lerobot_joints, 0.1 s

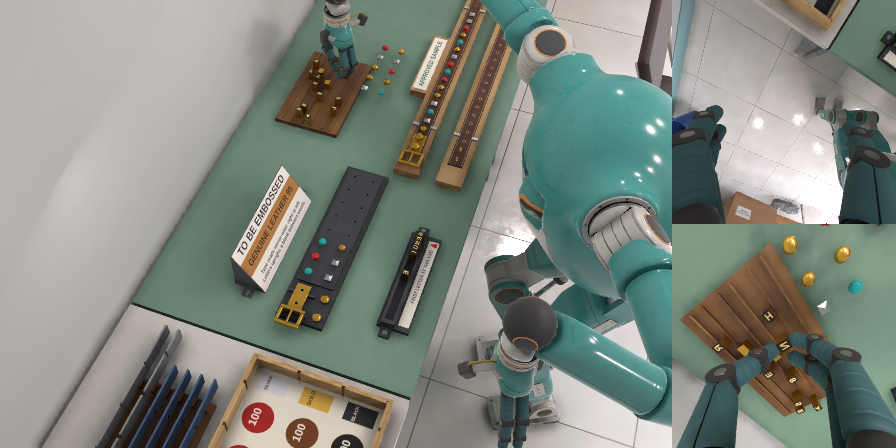R joints 113 98 -94 89 106 -79 -109, 497 -477 68, -3 3 -100, -54 84 4, 9, tips 0 -13 145, 12 13 147, -12 11 146. L joints -22 95 79 109 -72 115 -66, 330 480 234, 0 0 -100, 0 -100 0, 126, tips 0 75 145, 12 -74 147, -12 -74 147. Torso joints 368. Base. Camera 634 978 1394, -5 -60 -80, -100 9 0
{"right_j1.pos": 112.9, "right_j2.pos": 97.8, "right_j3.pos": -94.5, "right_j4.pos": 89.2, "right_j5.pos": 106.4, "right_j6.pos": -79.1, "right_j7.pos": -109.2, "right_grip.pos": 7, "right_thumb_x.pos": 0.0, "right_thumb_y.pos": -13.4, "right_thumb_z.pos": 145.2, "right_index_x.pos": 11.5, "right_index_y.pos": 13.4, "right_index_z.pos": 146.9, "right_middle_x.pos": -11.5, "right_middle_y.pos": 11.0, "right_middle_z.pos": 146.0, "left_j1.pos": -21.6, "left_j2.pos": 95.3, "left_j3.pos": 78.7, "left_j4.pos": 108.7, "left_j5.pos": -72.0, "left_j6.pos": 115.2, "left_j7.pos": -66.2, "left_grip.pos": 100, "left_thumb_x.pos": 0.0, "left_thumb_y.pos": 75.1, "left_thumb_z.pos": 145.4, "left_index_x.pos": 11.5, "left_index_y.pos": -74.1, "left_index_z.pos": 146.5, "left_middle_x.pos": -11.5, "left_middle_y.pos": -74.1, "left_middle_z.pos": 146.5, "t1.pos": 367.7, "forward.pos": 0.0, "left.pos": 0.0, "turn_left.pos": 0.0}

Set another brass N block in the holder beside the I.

{"right_j1.pos": 119.2, "right_j2.pos": 98.1, "right_j3.pos": -96.7, "right_j4.pos": 94.1, "right_j5.pos": 106.6, "right_j6.pos": -81.7, "right_j7.pos": -103.6, "right_grip.pos": 0, "right_thumb_x.pos": 0.0, "right_thumb_y.pos": -11.3, "right_thumb_z.pos": 144.3, "right_index_x.pos": 11.5, "right_index_y.pos": 10.6, "right_index_z.pos": 145.5, "right_middle_x.pos": -11.5, "right_middle_y.pos": 11.6, "right_middle_z.pos": 146.0, "left_j1.pos": -21.6, "left_j2.pos": 95.3, "left_j3.pos": 78.8, "left_j4.pos": 108.6, "left_j5.pos": -71.9, "left_j6.pos": 115.3, "left_j7.pos": -66.2, "left_grip.pos": 100, "left_thumb_x.pos": 0.0, "left_thumb_y.pos": 75.2, "left_thumb_z.pos": 145.4, "left_index_x.pos": 11.5, "left_index_y.pos": -74.1, "left_index_z.pos": 146.5, "left_middle_x.pos": -11.5, "left_middle_y.pos": -74.1, "left_middle_z.pos": 146.5, "t1.pos": 367.1, "forward.pos": -0.1, "left.pos": -0.1, "turn_left.pos": 0.0}
